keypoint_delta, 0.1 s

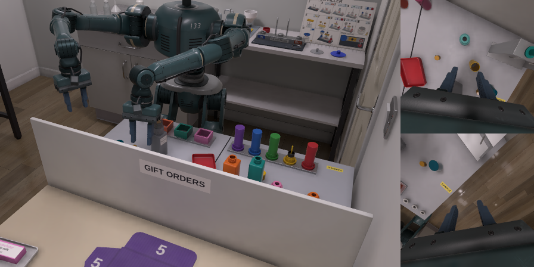R -414 624 1092, 0 100 0, -79 0 -61, 45. L -172 664 948, -4 98 -18, -97 0 24, 45. Base. Camera 795, 1 56 83, 100 -3 0

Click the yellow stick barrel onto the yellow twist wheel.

R500500500 L477525501499498494500498496
